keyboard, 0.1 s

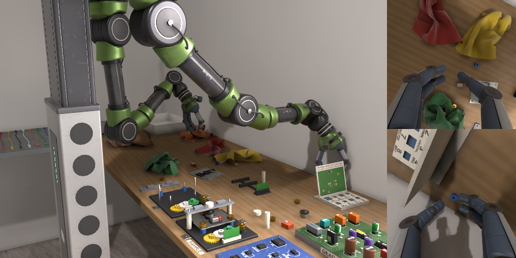R 500 474 1334, 8 99 -10, -89 11 43, 26, tips 0 -22 146, 12 21 147, -12 21 147. L 4 380 1677, 22 96 17, 70 -3 -71, 20, tips 0 20 146, 12 -18 147, -12 -18 147. Base. Camera 1330, 0 22 98, 100 2 0

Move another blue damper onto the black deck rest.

R> f8 w1 L> x1
